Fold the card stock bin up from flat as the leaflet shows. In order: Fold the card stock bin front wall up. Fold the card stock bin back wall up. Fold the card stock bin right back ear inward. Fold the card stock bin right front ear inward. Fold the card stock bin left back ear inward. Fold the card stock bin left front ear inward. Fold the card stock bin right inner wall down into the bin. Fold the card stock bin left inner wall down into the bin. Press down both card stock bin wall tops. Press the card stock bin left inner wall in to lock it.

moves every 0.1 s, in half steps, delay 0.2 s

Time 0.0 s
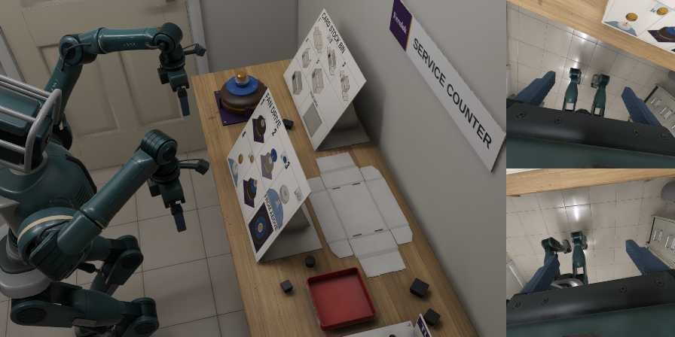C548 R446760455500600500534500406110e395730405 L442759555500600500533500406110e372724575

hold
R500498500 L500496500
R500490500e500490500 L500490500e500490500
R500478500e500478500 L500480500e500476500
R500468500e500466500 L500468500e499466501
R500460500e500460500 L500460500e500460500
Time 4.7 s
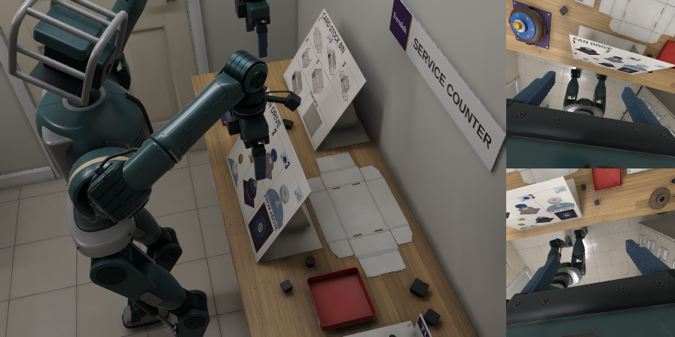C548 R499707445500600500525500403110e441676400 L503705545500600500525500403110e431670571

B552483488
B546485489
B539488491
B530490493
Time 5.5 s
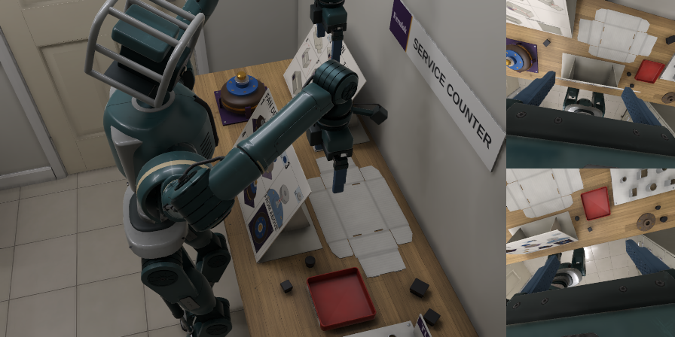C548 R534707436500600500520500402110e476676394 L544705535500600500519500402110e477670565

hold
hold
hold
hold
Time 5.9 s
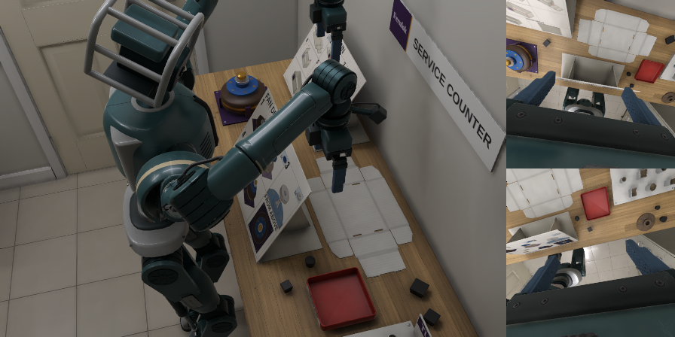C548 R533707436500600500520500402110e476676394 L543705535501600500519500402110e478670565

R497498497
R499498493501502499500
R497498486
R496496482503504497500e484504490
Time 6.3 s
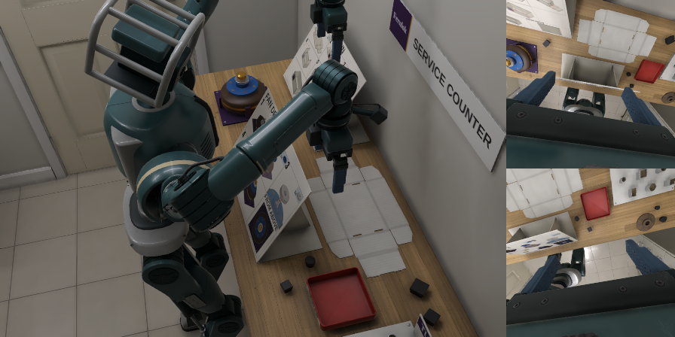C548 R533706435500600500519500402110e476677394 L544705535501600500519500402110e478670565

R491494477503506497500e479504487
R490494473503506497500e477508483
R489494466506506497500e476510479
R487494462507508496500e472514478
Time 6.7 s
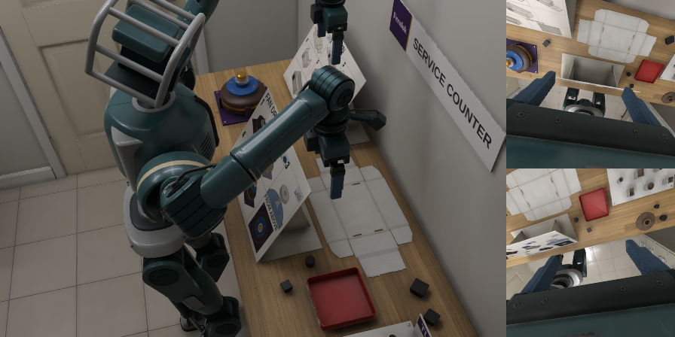C548 R532706431502600502516502401110e473678391 L544705535501600500519500402110e478670565

R487496459507508496500e470518476
R484498456507508496500e470522473
R483500455510508496500e467526470
R480504455510508496500e467530470
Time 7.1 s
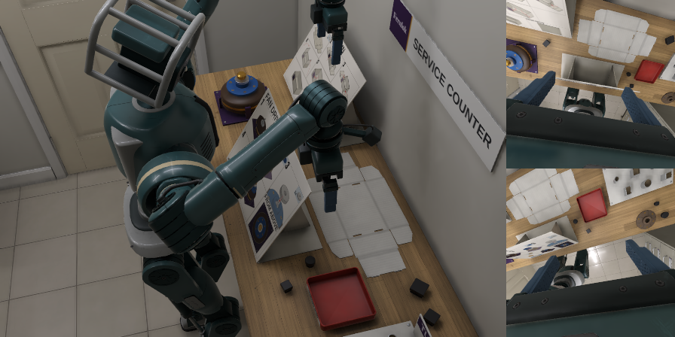C548 R529705423505600507511507401110e467681386 L544705535500600500519500402110e478670565

R480508455511508497500e467534470
R479510456513506496500e470540470
R481514459514506497500e472544469
R483518463514504497500e476548470
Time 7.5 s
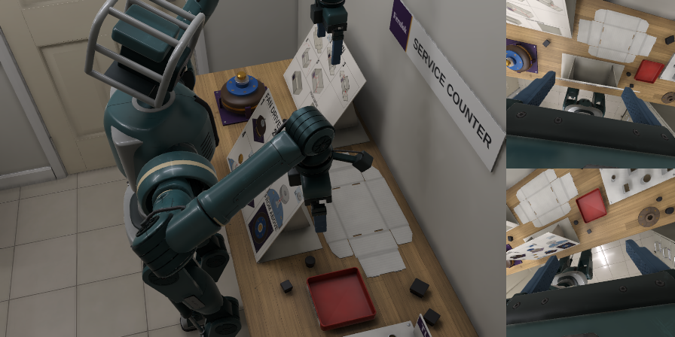C548 R525706413510598516505515401110e460688380 L544705535500600500519500402110e478670565

R484522468516502496500e480552472
R486526472516498496500e484556473
R490528479516496499500e493556476
R493530487516494499500e501558479
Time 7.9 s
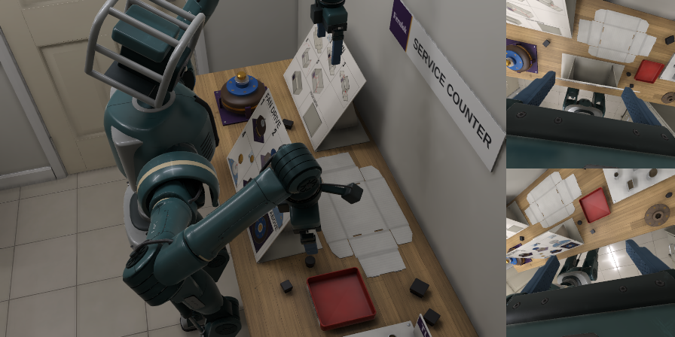C548 R521710405514595527503527404110e455699373 L544705535500600500519500402110e478670565

R497530494514492497500
R501530501514488497500e513558484
R504528510514486497500e521558487
R507524518511484497500e528552491
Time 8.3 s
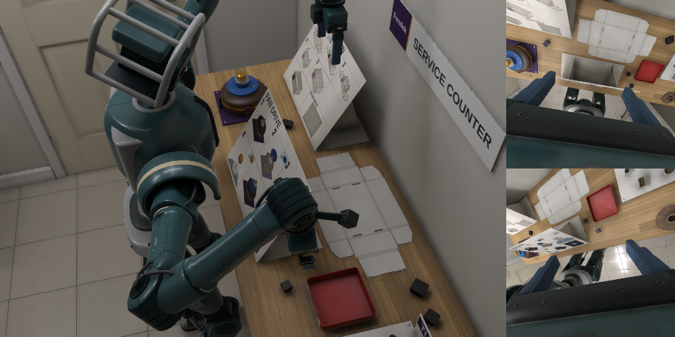C548 R520716402514591539509538408110e454711368 L544705535500600500519500402110e478670565

R511520525508482494500e538546496
R523518531507482493500e547544498
R551514534503486489500e569540507
R582506542497492483500e596534519
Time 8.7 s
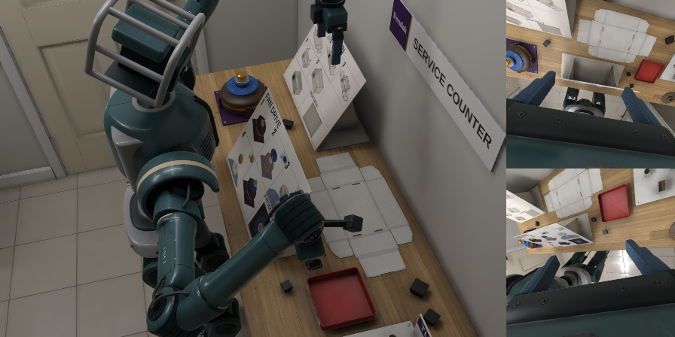C548 R522721407512587548522545413110e460723366 L544705535501600500519500402110e478670565

R599500556496502484500e606520529 Le499498499
R598506580500516503500e605504539 Le497498497
R585518601506530525500e599496548
R574528613507540535500e594492553
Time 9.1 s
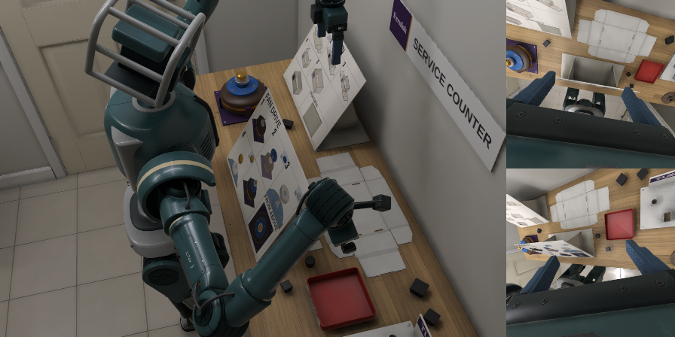C548 R540723417518586548528542414110e479730370 L544705535500600500519500402110e478670565

R563530616503542537500e584484558
R553530617497544537500e578476563
R542528614493544533500e568472565
R532530607489544528500e558470563
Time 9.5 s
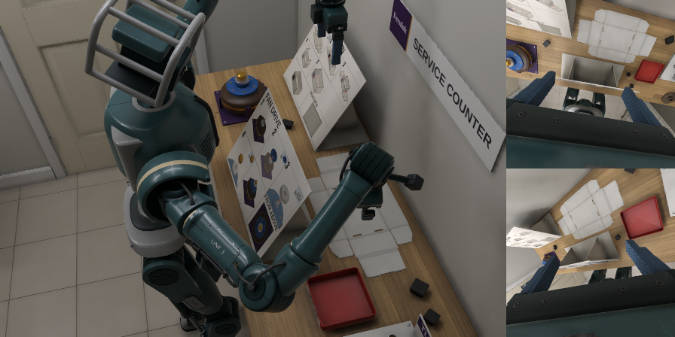C548 R557729445507589545486546412110e505726385 L544705535501600500519500402110e477670565

R520532596487544527500e547468561 Le501502504
R510536586486544526500e537468556
R503536574485544524500e530472552
R500534565483542520500e526472551
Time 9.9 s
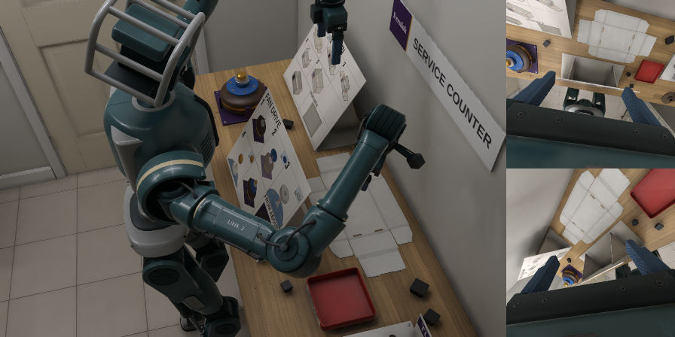C548 R562736466501594535450530419110e516719399 L544705535500600500519500402110e478670565

R500534557482540516500e520472548
R499532550482540513500e516470547
R500528542483538509500e512472542
R500526534483536506500e510474541
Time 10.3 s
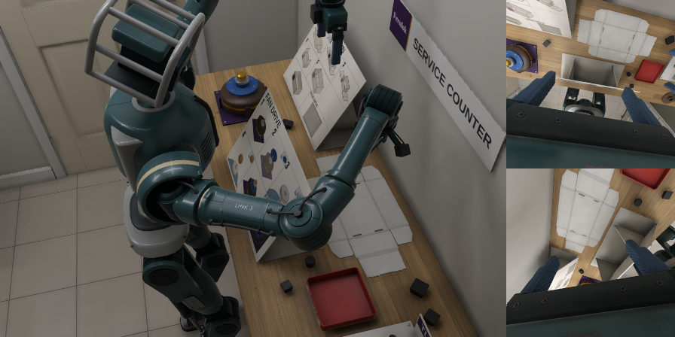C548 R562743478497597523427513433110e521714407 L544705535501600500519500402110e478670565

R500524528484534504500e507474538
R502520524486532500500e504476535
R503516520487528499500e503480531
R501514516489524500500e503482528
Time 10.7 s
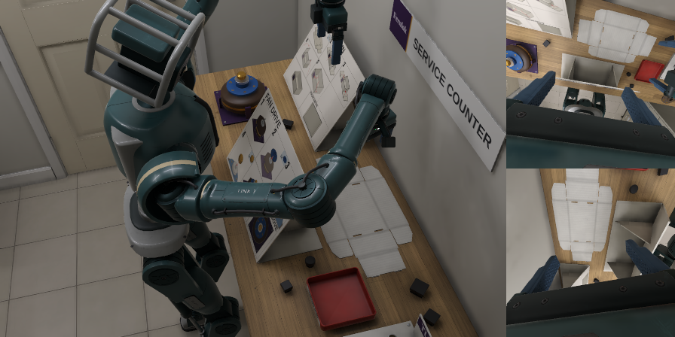C548 R562749485497599512411502455110e523708417 L544705535500600500519500402110e478670565

R503512511490522499500e502484524
R503510508492518497500e500488520
R503508506493514499500e499490516
R501506504496510499500
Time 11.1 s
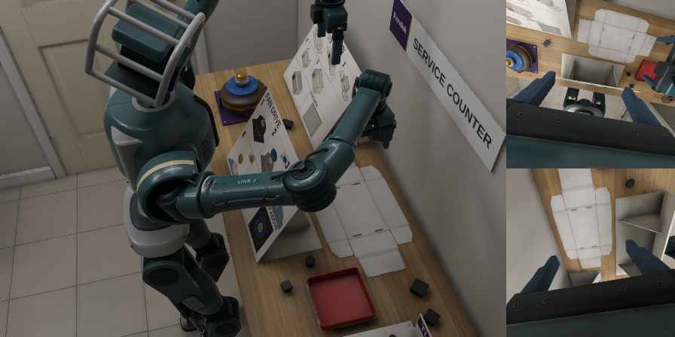C548 R563752488499600503404500471110e524704423 L544705535500600500519500402110e478670565

R500504503497506497500
R500502500499502499500
R500500500
hold
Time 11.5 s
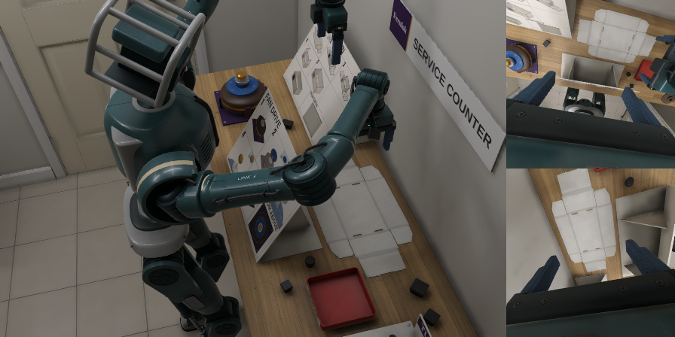C548 R563753489500600500402500478110e524703426 L544705535501600500519500402110e478670565

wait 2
R500502500 L500504500
R499516499500498500500 L504520499
R499536496500496500500 L508540497e513512521
R499564493500494500500 L516570493
R499586493500492500500 L520594491500498500500
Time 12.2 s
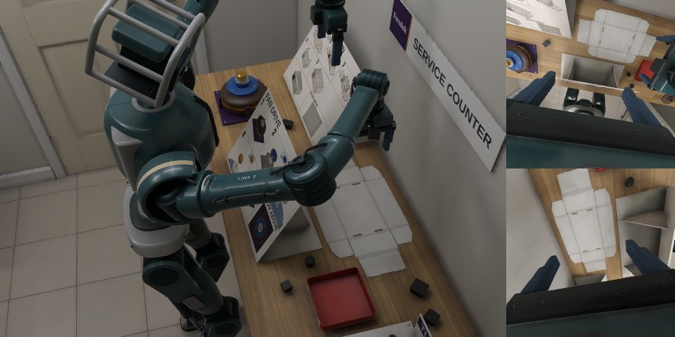C548 R563754489500600500403500477110e524703425 L544707535501600500519500402110e478671565

R497598489500492500500 L523604491e531534525
R497598489500490500500 L524606490500498500500e535538521
R496600490500490500500 L523606489e533536510
R493600490500492500500 L521606490500498500500e531534500
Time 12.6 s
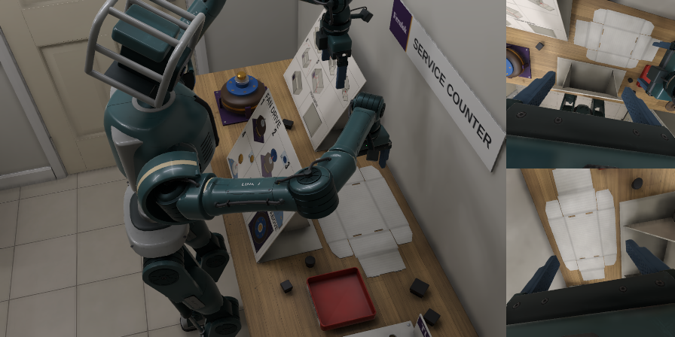C548 R562771487500600500404500472110e526711422 L548725533500600501520501402110e483676571

R487598490 L521606490e535544504
R479594490500504500500 L523606491e540554508
R469590489500510500500 L523608491497498500500e538554501
R462582490501514499500 L521608490
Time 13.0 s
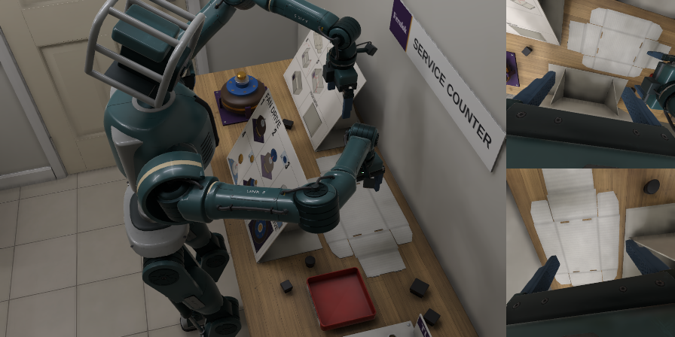C548 R561793485500600500406500467110e527720421 L553749531500600501521501402110e491685572

R466562492501514499500 L520606491e535560496
R477540494500510500500 L518606493e535568498
R490520499 L518608493
L520608494
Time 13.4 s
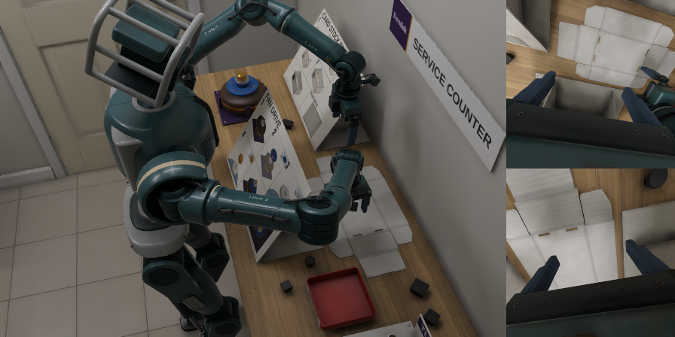C548 R553810483500600500403500476110e527728419 L558773529500600500522500402110e499697571

L518606493e527578487
L518600493e521578487
R500500500 L514578494e515562484
L510552496
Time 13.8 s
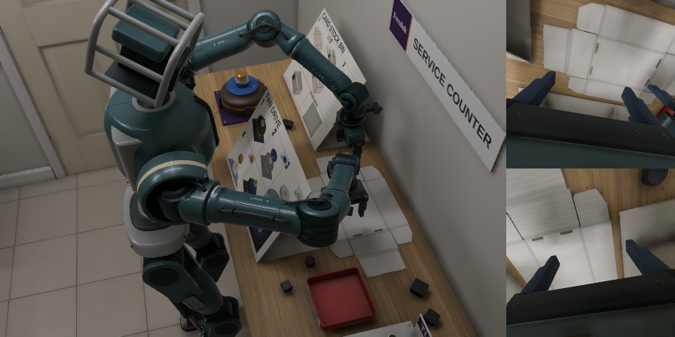C548 R552813483500600500403500478110e527729419 L562799527499600500522500402110e507718568

L504526499
hold
hold
hold
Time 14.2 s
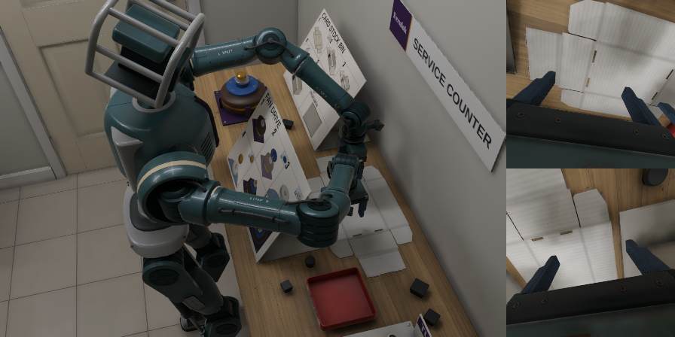C548 R552813483500600500403500477110e527729419 L564809526500600500522500402110e508724566

hold
hold
R506534500500502500500e504510513 L497536500
R508566500 L496572501e504558501
R507566501 L496582501
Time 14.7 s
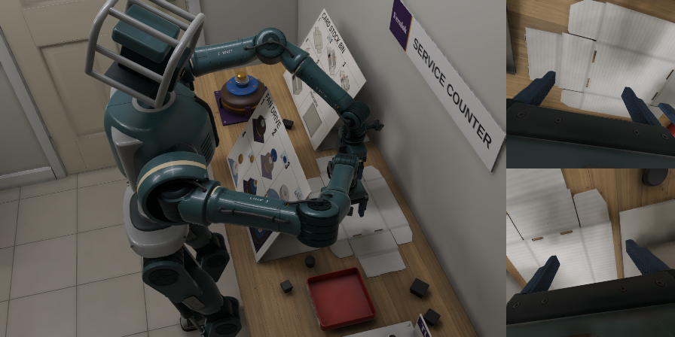C548 R552814483500600500403500478110e527729419 L564809526500600500522500402110e508723566

R503550500 L500568503
R497536500 L499548499
R500526500 L500534500
R500522500 L501522501
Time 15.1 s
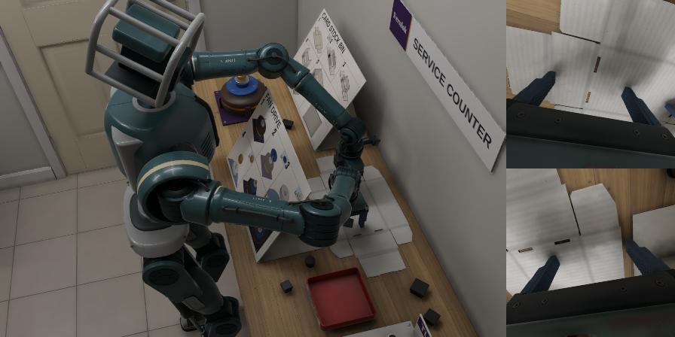C548 R553827483500600500402500478110e529735422 L563826527500600500522500402110e509735565

R500526500500500503491 L500522500500500500500
hold
R503526500
R501526499499500504491
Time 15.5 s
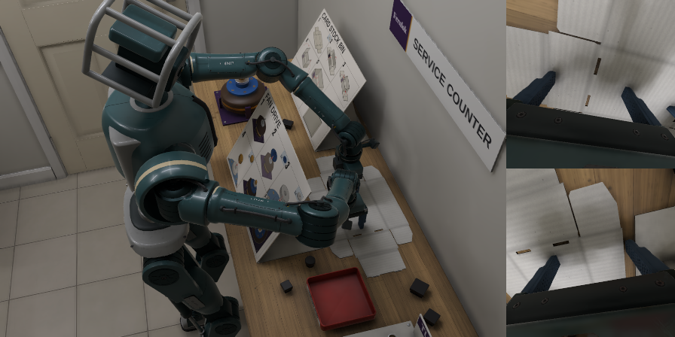C548 R553828483502600501402502479106e529736423 L563827527501600501522500402110e509738564

R503524500497500508500
R504516499493500521500
R507508499490502535500
R508504500490502544500
